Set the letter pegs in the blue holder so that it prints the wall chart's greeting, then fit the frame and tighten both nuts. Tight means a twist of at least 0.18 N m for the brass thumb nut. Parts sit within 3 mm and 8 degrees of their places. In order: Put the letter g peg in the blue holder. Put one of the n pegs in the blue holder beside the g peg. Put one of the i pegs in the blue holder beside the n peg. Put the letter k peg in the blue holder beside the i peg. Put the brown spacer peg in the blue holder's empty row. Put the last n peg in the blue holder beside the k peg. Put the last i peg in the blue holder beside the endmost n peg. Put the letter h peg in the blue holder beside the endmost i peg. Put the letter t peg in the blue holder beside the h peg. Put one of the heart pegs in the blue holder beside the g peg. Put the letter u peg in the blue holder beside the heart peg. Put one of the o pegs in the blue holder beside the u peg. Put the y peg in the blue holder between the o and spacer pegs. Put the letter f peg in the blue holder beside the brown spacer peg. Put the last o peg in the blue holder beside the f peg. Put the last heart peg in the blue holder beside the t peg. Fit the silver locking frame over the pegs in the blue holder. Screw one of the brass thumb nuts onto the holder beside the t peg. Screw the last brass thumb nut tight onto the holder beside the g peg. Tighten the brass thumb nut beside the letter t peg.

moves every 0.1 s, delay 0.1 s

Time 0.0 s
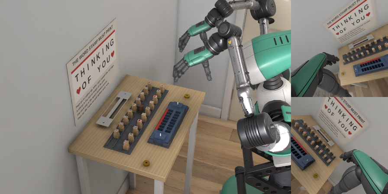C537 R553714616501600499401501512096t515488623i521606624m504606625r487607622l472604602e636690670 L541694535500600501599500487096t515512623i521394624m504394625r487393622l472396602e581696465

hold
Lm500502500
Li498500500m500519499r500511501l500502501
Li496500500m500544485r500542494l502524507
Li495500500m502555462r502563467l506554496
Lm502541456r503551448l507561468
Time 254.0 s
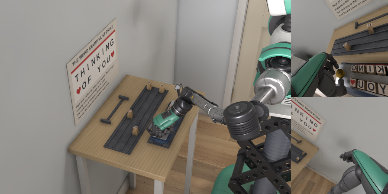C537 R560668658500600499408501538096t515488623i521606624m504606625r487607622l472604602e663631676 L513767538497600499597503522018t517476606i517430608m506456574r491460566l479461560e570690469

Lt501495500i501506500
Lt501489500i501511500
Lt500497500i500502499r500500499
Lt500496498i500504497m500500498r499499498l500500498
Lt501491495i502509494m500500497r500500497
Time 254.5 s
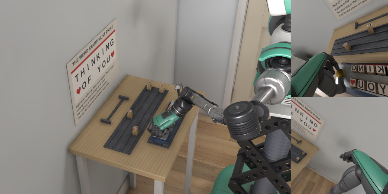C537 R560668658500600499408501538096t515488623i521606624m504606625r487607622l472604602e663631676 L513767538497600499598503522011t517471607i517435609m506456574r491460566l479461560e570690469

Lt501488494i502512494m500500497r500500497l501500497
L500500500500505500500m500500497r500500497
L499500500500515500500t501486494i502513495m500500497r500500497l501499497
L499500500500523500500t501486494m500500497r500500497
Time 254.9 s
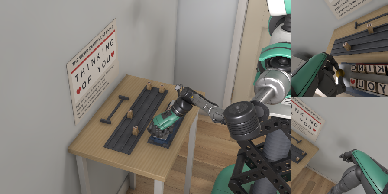C537 R560668658500600499408501538096t515488623i521606624m504606625r487607622l472604602e663631676 L513767538497600499598503517010t518471606i518435607m506456570r490460562l479461557e572690468

L499500500500528500500m500500497r500500497l500500498
L499501500500530499500m500500497r500500497l500500498
L499501501500531499500
L499501501501531500500m500500497r500499498l500499498
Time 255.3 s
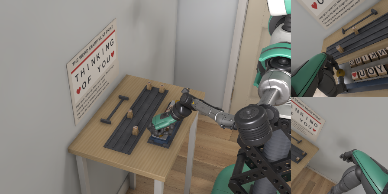C537 R560668657500600499408501538096t515488623i521606624m504606625r487607622l472604602e663631676 L513767537498600500598502479009t519470607i518435608m506456566r490460559l479460554e580690463

L500501501501531500500
L500501501500528500500
L500501501500523500500m500499498r499499499l500499499
L500501501500516500500
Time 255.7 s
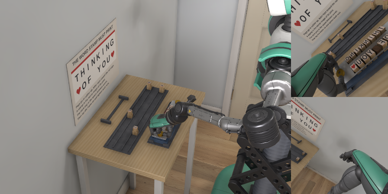C537 R560668657500600499408501538096t515488623i521606624m504606625r487607622l472604602e663631676 L512767538498600501581503442009t520470606i517435608m506456564r491459557l479459552e583690461

hold
Lt497487494i503513493r500499499
hold
hold
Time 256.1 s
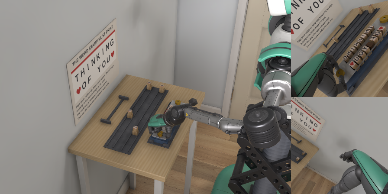C537 R560668658500600499408501538096t515488623i521606624m504606625r487607622l472604602e663631676 L512767538498600502575503434009t521470606i518435608m506455562r490458556l478458551e583690461

L500501501500510499500
L500501501500521499500
L500502501500529499500
L500502501499532500500
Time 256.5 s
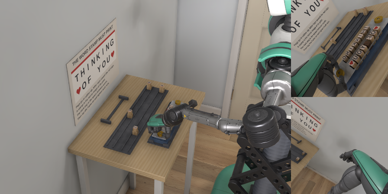C537 R560668658500600499408501538096t515488623i521606624m504606625r487607622l472604602e663631676 L512767538499600502563503422009t521470606i518435608m506455562r490458556l478458551e582690462

L500501501500529500500
L500501501500523500500
L501501501500513500500
Lt494487493r500499500
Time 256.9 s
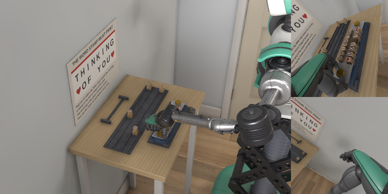C537 R560668658500600499408501538096t515488623i521606624m504606625r487607622l472604602e663631676 L512767538499600503533503406010t523470607i518435608m506455562r490458556l478458551e578690464

hold
hold
Lt497493497i501507497
Lt501500500i500501500r500501500
Lt500501500i500499500
